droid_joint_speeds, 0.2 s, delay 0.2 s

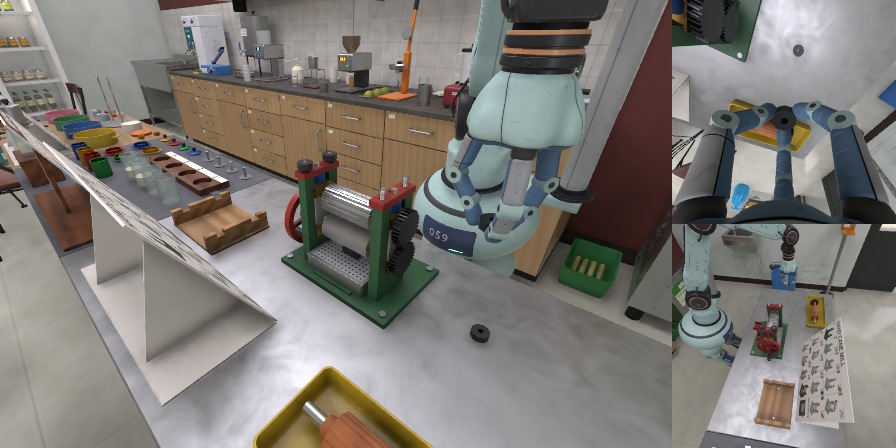R joints -26 11 92 -5 68 -59, 419 196 244, 0 0 -100, 7 100 0, 22, tips 0 -19 146, 17 10 146, -17 10 146. Torso joints 208. Base. Camera 751 278 424, -61 -59 -52, -69 72 -1

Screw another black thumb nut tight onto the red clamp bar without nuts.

[0.46, -0.25, 0.28, 0.06, -0.03, -2.45, 0.95, 0.000, 0.000, 0.000, 0.000, 0.000, 0.000, 0.000, 0.000, 0.000, 0.000, 0.000, 0.000, 0.00]
